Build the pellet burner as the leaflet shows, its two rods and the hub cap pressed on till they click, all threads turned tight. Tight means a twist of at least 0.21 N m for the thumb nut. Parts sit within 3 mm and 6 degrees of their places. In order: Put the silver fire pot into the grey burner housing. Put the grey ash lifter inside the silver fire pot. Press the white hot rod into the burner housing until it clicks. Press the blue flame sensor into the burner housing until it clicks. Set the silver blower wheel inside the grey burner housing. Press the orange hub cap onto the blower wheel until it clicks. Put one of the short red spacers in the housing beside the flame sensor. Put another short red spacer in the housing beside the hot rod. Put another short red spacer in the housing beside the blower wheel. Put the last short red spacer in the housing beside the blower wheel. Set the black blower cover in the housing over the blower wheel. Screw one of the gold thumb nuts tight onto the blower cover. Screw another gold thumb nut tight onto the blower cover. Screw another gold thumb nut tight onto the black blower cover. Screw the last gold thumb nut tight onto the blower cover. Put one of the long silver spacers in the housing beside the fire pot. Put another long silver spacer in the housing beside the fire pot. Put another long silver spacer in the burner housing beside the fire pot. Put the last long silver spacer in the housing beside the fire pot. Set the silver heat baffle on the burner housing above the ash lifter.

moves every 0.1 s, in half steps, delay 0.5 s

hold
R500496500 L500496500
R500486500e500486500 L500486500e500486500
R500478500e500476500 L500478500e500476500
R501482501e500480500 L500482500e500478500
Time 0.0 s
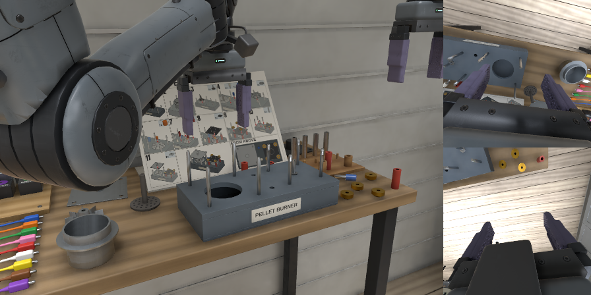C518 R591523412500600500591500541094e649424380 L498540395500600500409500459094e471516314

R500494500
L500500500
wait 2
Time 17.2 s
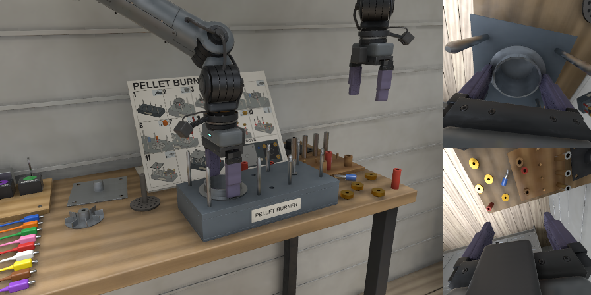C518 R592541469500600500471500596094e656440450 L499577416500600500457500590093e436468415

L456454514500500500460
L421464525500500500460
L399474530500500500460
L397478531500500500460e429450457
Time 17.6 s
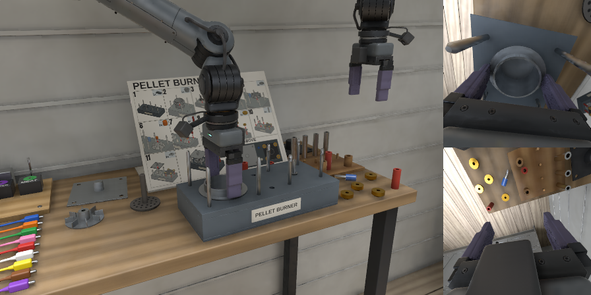C518 R592541469500600500471500596094e656440450 L499577416500600500457500590094e436468415

L399478530500500500466e438448457
L400478531e443454454
L399480530e450460453
L407486527e462468459
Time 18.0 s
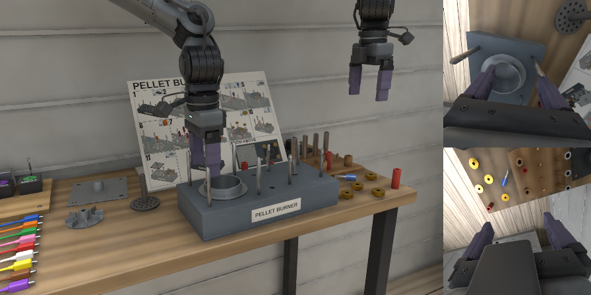C518 R592541469500600500471500596094e656440450 L490568419500600500457500590077e426460412

L439510519
L474530508
L496524501
hold
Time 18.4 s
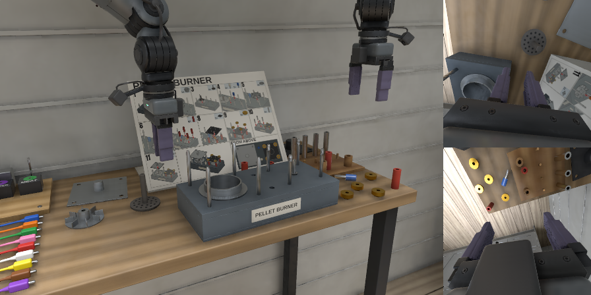C518 R592541469500600500471500596094e656440450 L467563426500600500457500590028e412450402

L499502501
hold
L501504499
L499518499
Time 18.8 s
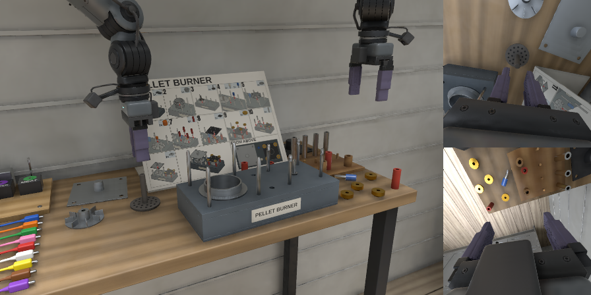C518 R593541469500600500471500596094e656440450 L453565430500600500457500590028e407447396

L496536498e506528497
L499548499e506544489
L501550499
L500542500
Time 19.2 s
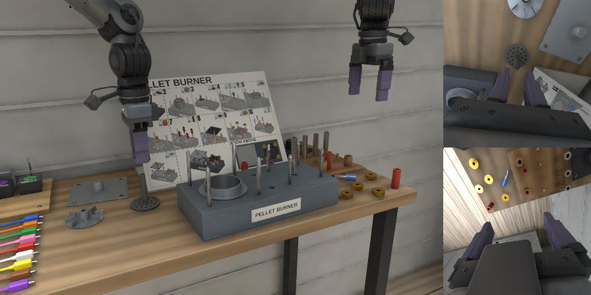C518 R592541469500600500471500596094e656440450 L453566430500600500457500590028e407448397

L499530501
L500516500
hold
hold
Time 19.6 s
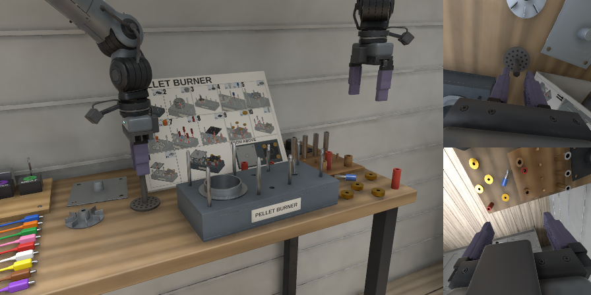C518 R592541469500600500471500596094e656440450 L453574429500600500457500590028e408454396

L500498500500500500478
hold
L499500501
hold
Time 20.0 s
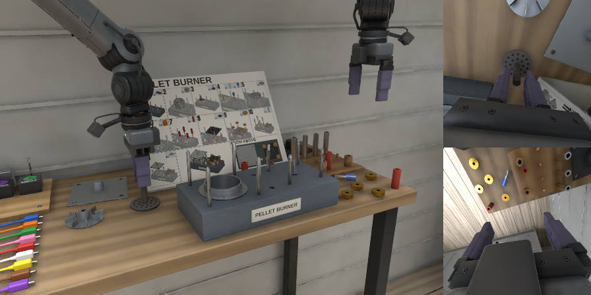C518 R592541469500600500471500596094e656440450 L453580429500600500457500590028e410459396

hold
hold
hold
hold
R482512501500490500460 L500478500
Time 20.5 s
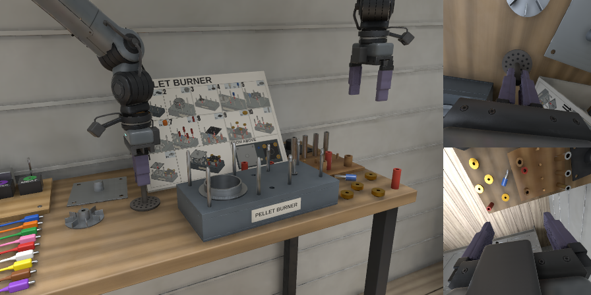C518 R592541469500600500471500596094e656440450 L453580430500600500457500590012e410459396

R460526502500478500460 L503452497
R438540504500468500460 L511428498
R426552503500460500500 L524410494e486450502
R419556505500456500460 L533404491e490448507
R416556505500456500460 L537404490e494452508
R416556505500456500468 L543406487e500456511
R416556505501454501500 L548410487e507458519
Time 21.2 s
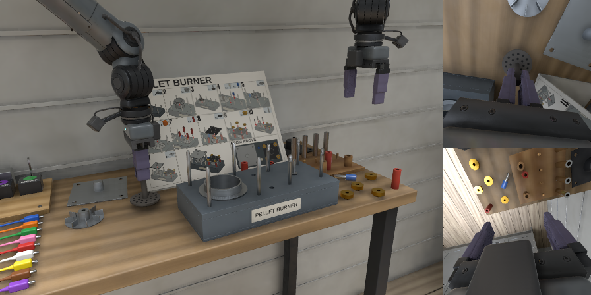C518 R590543469500600500465500594094e653442454 L453577429500600500457500590012e409456395

R416556505501454501500 L563430482e522470535
R418558503500456500500 L581452476499498499500e535484549
R423556503500458500500 L593474473
R431556505501462501500 L597494472
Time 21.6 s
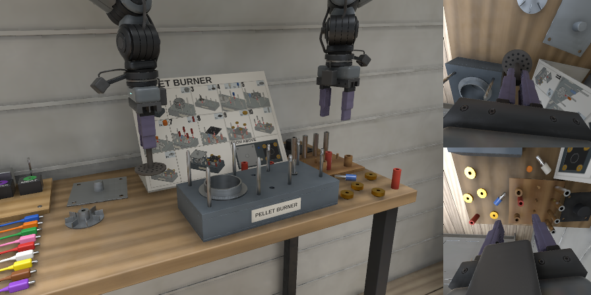C518 R573554471500600500439500579054e636453466 L459557428500600500457500590012e406446396

R459550503501478501500 L596518473e579522569
R486542500501492499500 L586540474e587518566
R500524500 L563564482e567538542
L539576488e541568511
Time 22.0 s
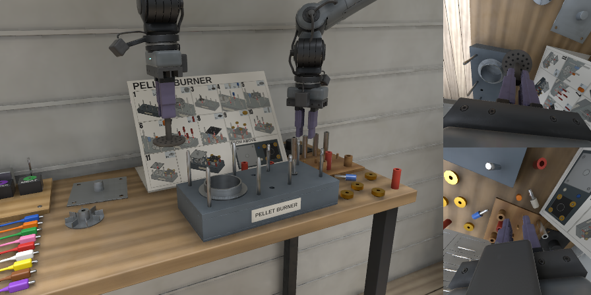C518 R552569471500600499413500550023e616462474 L474539423500600500457500590012e410439403

L517566495e519564493
L503546497
L497522500
L499506501
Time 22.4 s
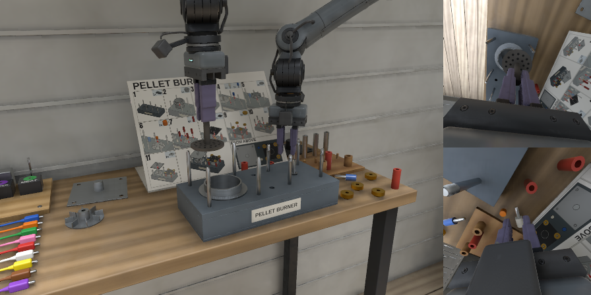C518 R543580472501600500405501533023e604469474 L494542417500600500456500590012e427443418

hold
hold
L500508500500500503500
L501518501
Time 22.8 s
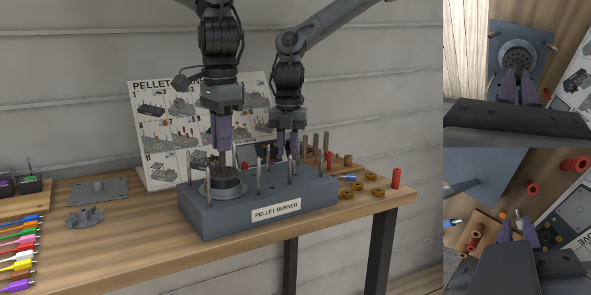C518 R543581472501600500405501533023e604469474 L499557416500600500457500590012e433455419

L501522501
L500524500
L500532500
L501540501
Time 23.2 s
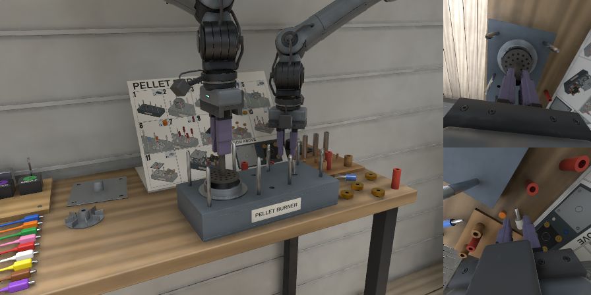C518 R543581472501600500405500533023e604469474 L499558416500600500456500590012e433456418

L500542500
L500540500
L500532500e509516497
L500522500e507510499
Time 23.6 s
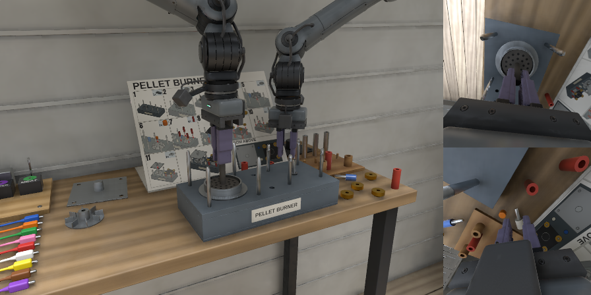C518 R543581472501600500405500533023e604469474 L499564416499600500456500590012e434459418

L499510501e503502500
hold
hold
R500518500499496501500 L500502500500500500516
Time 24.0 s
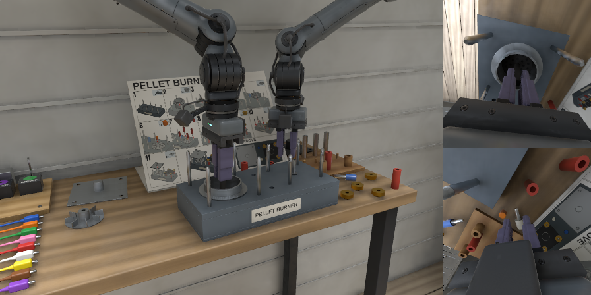C518 R543581472501600500405500533023e604469474 L499573416499600500456500590012e436465416

R499534501499492501500
R500544500
R500544500
R501536499
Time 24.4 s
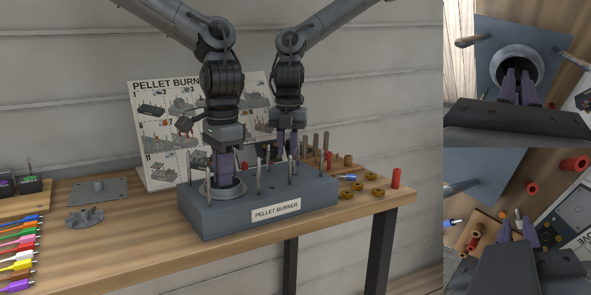C518 R543581472501600500406500533023e604469474 L499575416499600500456500590012e437466416

R499526501 L500500500
R500514500
hold
R500500500
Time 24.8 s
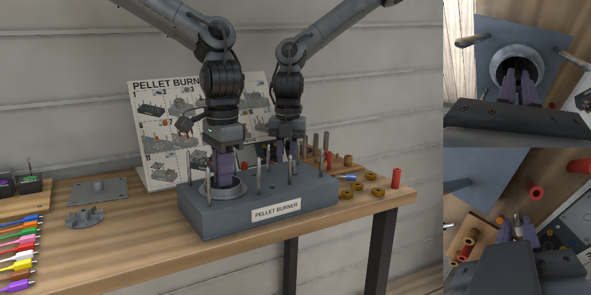C518 R543588472500600499404500529023e602472473 L499575416499600500456500590015e437466416

R500500500501500501477
hold
hold
hold
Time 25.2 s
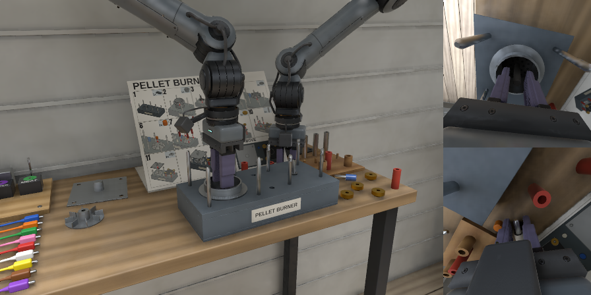C518 R543593472500600499404500529023e600475471 L499575416499600500456500590028e437466416

hold
hold
hold
hold
